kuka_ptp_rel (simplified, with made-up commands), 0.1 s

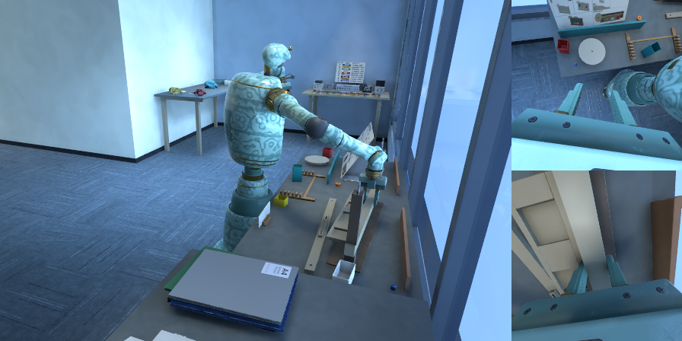R joints 40 80 -56 76 106 -77 -33, 376 -612 87, -1 -4 -100, 76 -65 1, 34. L joints 120 102 -89 135 144 -100 11, 324 333 381, 25 -39 -88, -84 -55 1, 51. Torso joints 317. Base. Camera -481 -1819 744, 25 90 -35, 97 -26 2

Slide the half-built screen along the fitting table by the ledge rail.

R: PTP_REL {A1 0.10, A2 -0.09, A3 0.01, A4 0.27, A5 -0.18, A6 -0.14, A7 0.44}
R: GRIP(23.7)
L: PTP_REL {A1 0.01, A2 0.09, A3 0.00, A4 0.00, A5 0.04, A6 -0.03, A7 -0.07}
